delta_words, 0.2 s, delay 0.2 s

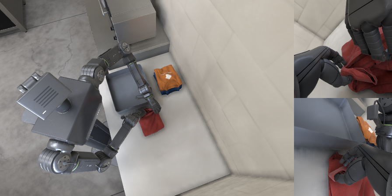R -115 1158 359, 2 100 -4, 40 3 92, 29, tips 13 19 104, 17 60 105, 3 61 105, -11 60 102, -23 62 92. L -3 1157 398, 15 99 -7, -52 14 84, 29, tips 13 -19 104, 18 -61 105, 3 -60 105, -11 -61 102, -23 -62 91. Base. Camera 1208, -5 92 40, 100 5 0

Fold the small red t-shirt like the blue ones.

R left 1 up 14 tipaway 1 close 1t500500500i500500500m500500500r500499500l499500501 L up 14 away 1 tipaway 0 close 1t500500500i500500500m500500500r500500500l500500501 B500500500
